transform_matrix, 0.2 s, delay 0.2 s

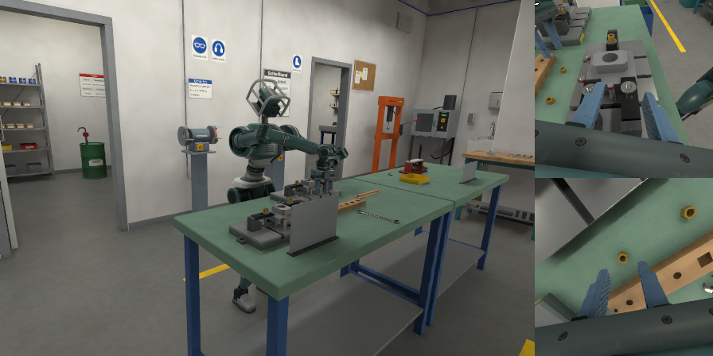R 579 -160 86, 0 4 -100, 48 88 3, 36. L 412 95 147, -12 -92 -38, -93 23 -27, 48. Base. Camera 1372 -1460 502, -65 73 -23, 74 67 3
right matrix: -0.876 0.482 -0.004 0.579 0.482 0.875 0.040 -0.160 0.023 0.033 -0.999 0.086; gripper: 0.036
left matrix: -0.341 -0.933 -0.117 0.412 -0.326 0.234 -0.916 0.095 0.882 -0.274 -0.384 0.147; gripper: 0.048
base: 0.000 0.000 0.000

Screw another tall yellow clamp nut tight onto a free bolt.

right matrix: -0.893 0.450 -0.004 0.584 0.450 0.893 -0.006 -0.159 0.000 -0.007 -1.000 0.032
left matrix: -0.042 -0.991 -0.126 0.413 -0.205 0.132 -0.970 0.132 0.978 -0.015 -0.209 0.111
